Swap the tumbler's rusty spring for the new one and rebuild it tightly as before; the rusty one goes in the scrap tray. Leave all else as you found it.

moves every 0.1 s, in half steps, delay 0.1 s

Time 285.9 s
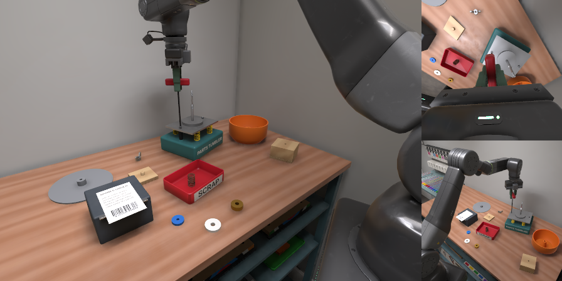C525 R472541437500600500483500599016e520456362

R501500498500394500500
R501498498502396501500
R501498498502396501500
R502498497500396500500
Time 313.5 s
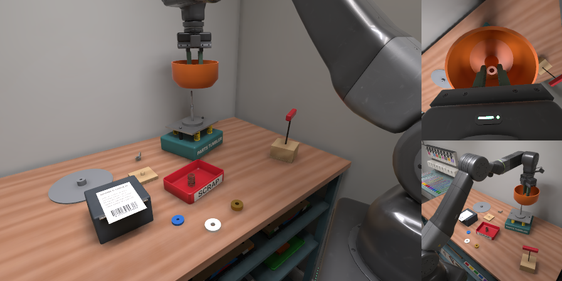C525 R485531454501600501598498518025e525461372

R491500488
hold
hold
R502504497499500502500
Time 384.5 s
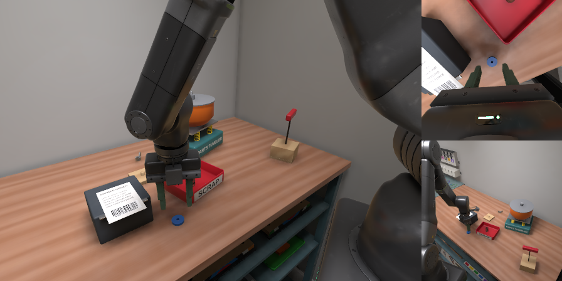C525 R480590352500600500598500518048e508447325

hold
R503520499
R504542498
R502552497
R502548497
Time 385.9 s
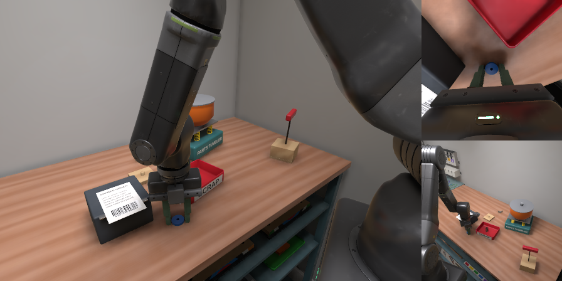C525 R480601351500600500598500518029e500455328

hold
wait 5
R502474501
R501448503
R504424509
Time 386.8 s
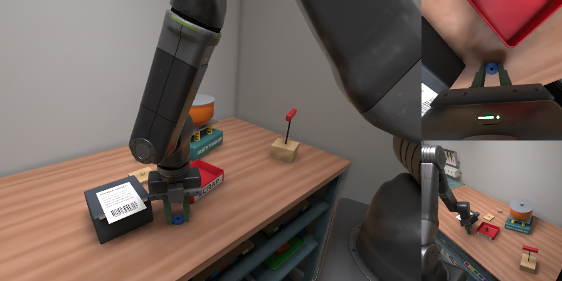C525 R480597352500600500598500518029e504451327

R502412520
R502406536
R502410549
R502418561
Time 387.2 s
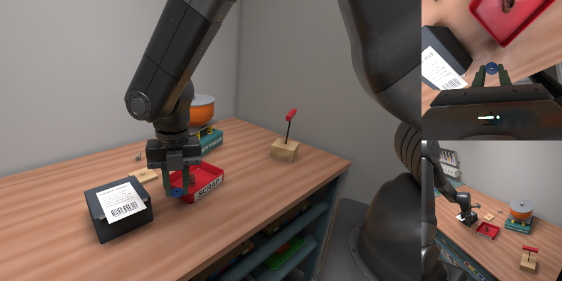C525 R480578358500600500598500518029e519439326

R504424569
R505430576
R503436583
R502444586
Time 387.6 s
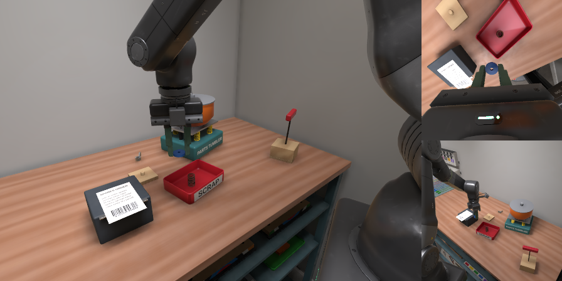C525 R481562374500600500598500518029e528436331

R502450589
R505456593
R504460594
R503464596
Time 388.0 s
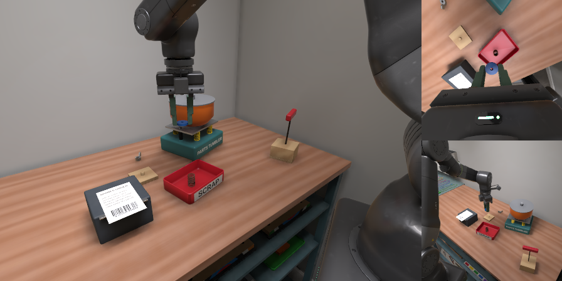C525 R481552392500600500598500518029e530437336

R502468598
R503472599
R503476599
R503480599
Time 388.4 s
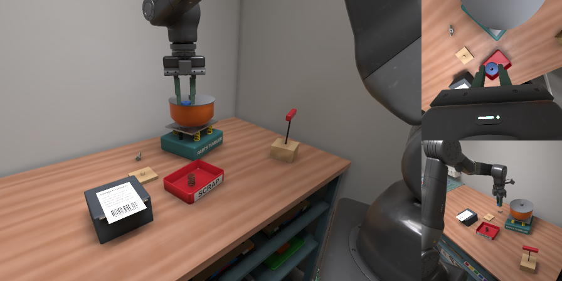C525 R482545414500600500598500518029e528442347

R502484600
R504486601
R503490599
R503494587
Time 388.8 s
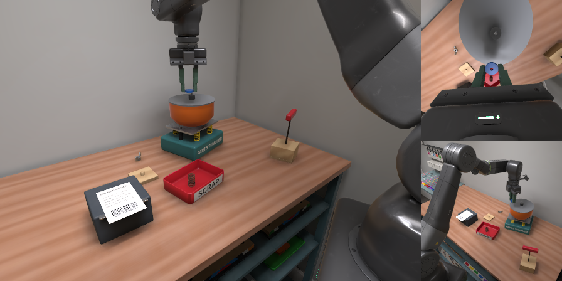C525 R482541439500600500598500518029e525455364

R502498568
R502498536
hold
hold
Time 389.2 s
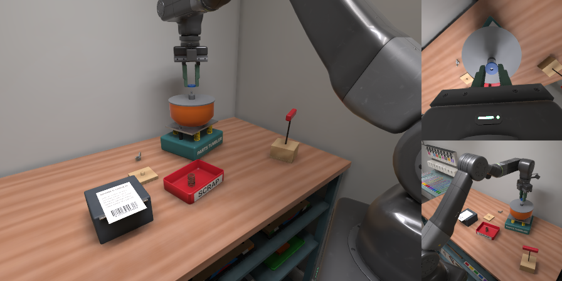C525 R483541452500600500598500518029e523461371

hold
hold
R499500497
R500500496
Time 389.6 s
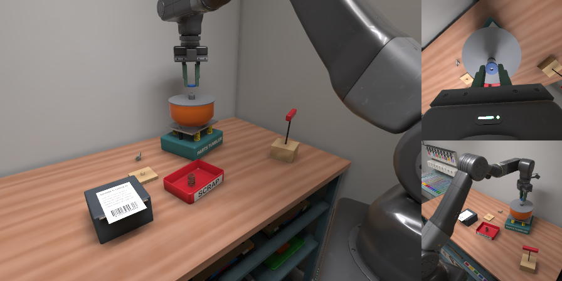C525 R482541452500600500598500518029e523461371

R500498496
hold
hold
hold
R500506496
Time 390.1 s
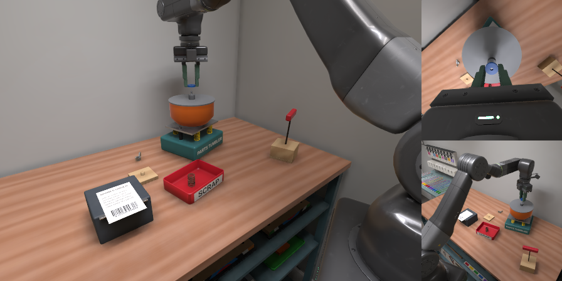C525 R482541452500600500598500518029e523461371

R500514496
R501522498
R501526498
R501522498
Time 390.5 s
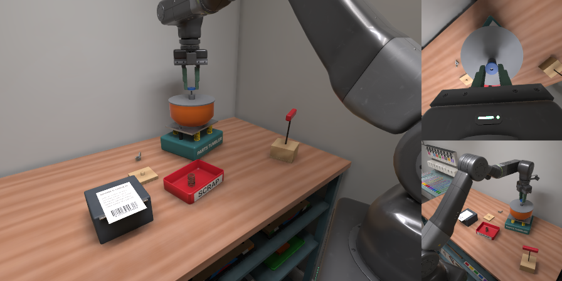C525 R482545452500600500598500518029e523462371

R500516496
R502508497
R501502498
hold
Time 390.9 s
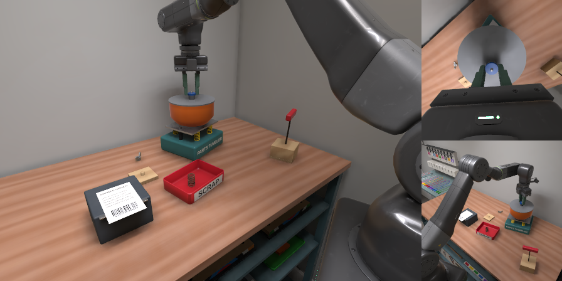C525 R482548451500600500598500518029e522463372

hold
R499500497500500500519
hold
hold
hold
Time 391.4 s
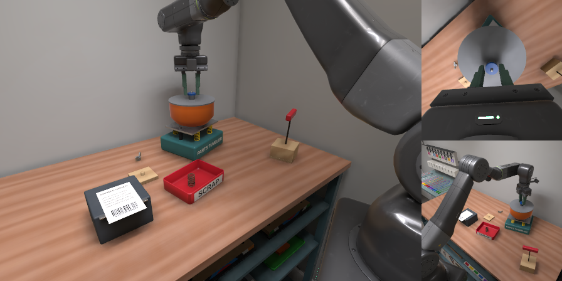C525 R482548452500600500598500518048e522463372

hold
R502496497
hold
hold
hold
